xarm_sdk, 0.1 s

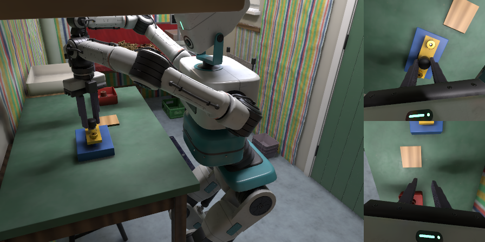R 497 -276 148, 0 0 -100, 100 -9 0, 44. L 488 -25 99, 1 -1 -100, -83 -55 0, 35. Base. Camera 429 913 561, -25 -85 -46, -96 27 1
right.set_servo_cartesian([496.9, -275.8, 147.9, 179.9, 0.2, 84.8])
right.set_gripper_position(294)
left.set_servo_cartesian([488.5, -24.8, 99.0, -179.9, -0.4, -56.5])
left.set_gripper_position(230)
base.move(0.0, 0.0, 0.0)

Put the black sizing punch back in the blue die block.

right.set_servo_cartesian([496.8, -275.8, 147.9, 179.9, 0.2, 84.8])
left.set_servo_cartesian([488.4, -24.8, 90.0, -179.9, -0.4, -56.5])
left.set_gripper_position(158)
base.move(0.1, 0.0, 0.0)
